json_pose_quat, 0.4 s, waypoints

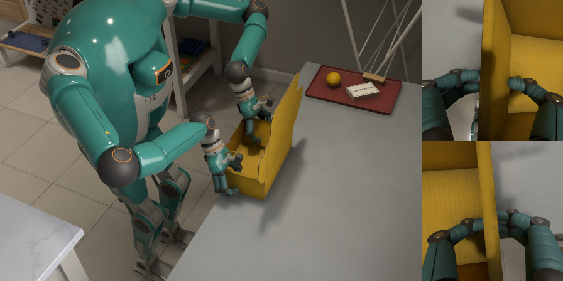R 463 -126 809, 42 -7 -90, -1 -100 8, 3, tips 0 -14 129, 12 6 131, -12 6 131. L 454 103 823, 43 -12 -90, 4 -99 15, 42, tips 0 31 130, 12 -27 130, -12 -27 130. Base. Camera 896 -901 1835, -40 62 -68, 88 47 -8
{"right": {"position": [0.463, -0.126, 0.809], "rotation": [0.038, 0.976, 0.004, 0.215], "gripper": 0.003, "thumb": [0.000, -0.014, 0.129], "index": [0.012, 0.006, 0.131], "middle": [-0.012, 0.006, 0.131]}, "left": {"position": [0.454, 0.103, 0.823], "rotation": [0.068, 0.973, 0.034, 0.219], "gripper": 0.042, "thumb": [0.000, 0.031, 0.130], "index": [0.012, -0.027, 0.130], "middle": [-0.012, -0.027, 0.130]}, "base": [0.000, 0.000, 0.000]}

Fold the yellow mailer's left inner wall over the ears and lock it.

{"right": {"position": [0.464, -0.126, 0.809], "rotation": [0.039, 0.976, 0.002, 0.216], "gripper": 0.000, "thumb": [0.000, 0.004, 0.115], "index": [0.012, -0.008, 0.120], "middle": [-0.012, -0.010, 0.120]}, "left": {"position": [0.454, 0.105, 0.813], "rotation": [-0.051, 0.977, 0.007, 0.206], "gripper": 0.031, "thumb": [0.000, 0.026, 0.128], "index": [0.012, -0.022, 0.130], "middle": [-0.012, -0.022, 0.130]}}
